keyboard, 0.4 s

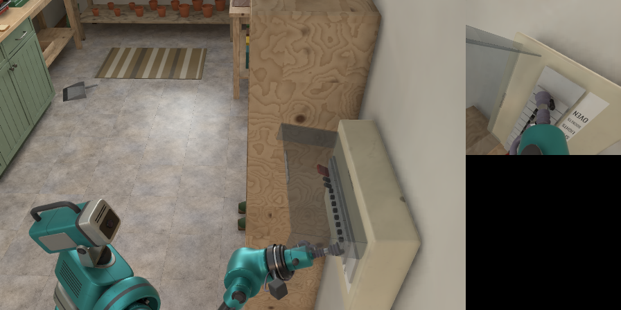R 187 609 456, 91 -41 -3, 29 70 -65, 40. Camera 2122, 0 65 76, 100 1 0

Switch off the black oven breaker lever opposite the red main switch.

> a55 f6 w6
